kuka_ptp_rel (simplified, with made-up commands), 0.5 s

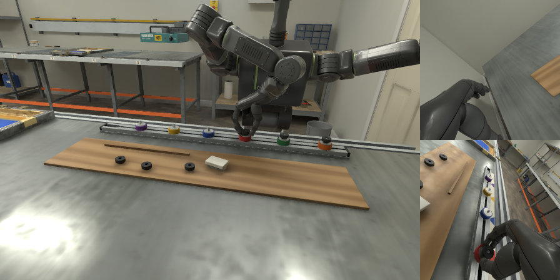R joints 132 5 -118 88 -60 105 -1, 472 -75 45, 0 1 -100, -33 -94 0, 24, tips 16 27 124, 24 65 126, 7 67 125, -10 42 56, -22 41 51. L joints 137 60 -71 85 87 -106 24, 504 383 332, 0 0 -100, -100 0 0, 96, tips 15 12 123, 21 -106 124, 4 -106 125, -13 -107 122, -28 -104 102. Torso joints 133. Base. Camera 1186 -51 337, -89 -17 -42, -20 98 2

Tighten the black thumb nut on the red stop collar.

R: PTP_REL {A1 4.23, A2 8.20, A3 2.40, A4 23.38, A5 -27.37, A6 -12.57, A7 -34.19}
R: GRIP(29.3)
R: SET_thumb({thumb_x 0.0, thumb_y -1.0, thumb_z 0.0})
R: SET_index({index_x 0.1, index_y 4.4, index_z 0.1})
R: SET_ring({ring_x 0.5, ring_y 0.0, ring_z 2.7})
R: SET_little({little_x 0.1, little_y -1.0, little_z 3.0})
L: PTP_REL {A1 -0.15, A2 -0.04, A3 -0.07, A4 -0.01, A5 -0.04, A6 0.12, A7 0.01}
